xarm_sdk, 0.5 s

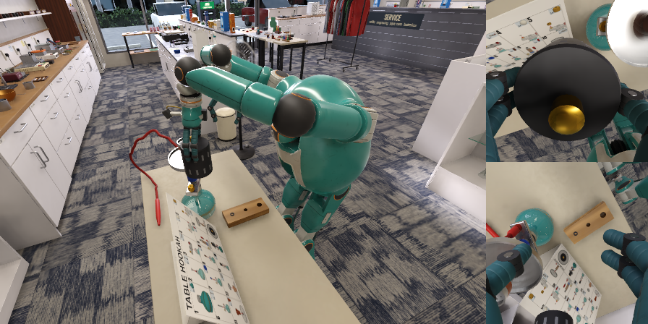R 349 -119 423, 1 1 -100, -83 55 0, 71, tips 0 -45 146, 12 44 146, -12 43 146. L 518 59 432, 9 -3 -100, -42 -91 -1, 84, tips 0 52 145, 12 -49 147, -12 -49 146. Base. Camera 614 698 818, -30 -76 -58, -92 40 -4
right.set_servo_cartesian([348.7, -118.8, 423.0, -179.9, 0.7, -123.5])
right.set_gripper_position(482)
right.move_thumb(0.0, -45.1, 145.6)
right.move_index(11.5, 43.7, 146.4)
right.move_middle(-11.5, 43.3, 146.4)
left.set_servo_cartesian([518.0, 58.9, 432.2, -179.5, -5.3, -25.0])
left.set_gripper_position(566)
left.move_thumb(0.0, 52.2, 145.3)
left.move_index(11.5, -48.7, 146.6)
left.move_middle(-11.5, -49.0, 146.4)
base.move(0.0, 0.0, 0.0)

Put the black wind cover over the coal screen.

right.set_servo_cartesian([348.8, -119.0, 423.2, -179.9, 0.8, -123.5])
right.set_gripper_position(489)
right.move_thumb(0.0, -45.8, 145.6)
right.move_index(11.5, 44.4, 146.4)
right.move_middle(-11.5, 44.5, 146.3)
left.set_servo_cartesian([539.3, -20.4, 488.8, -179.7, -5.3, -18.3])
left.set_gripper_position(465)
left.move_thumb(0.0, 27.6, 143.5)
left.move_index(11.5, -28.8, 145.6)
left.move_middle(-11.5, -29.1, 145.4)
base.move(0.2, 0.1, 0.0)
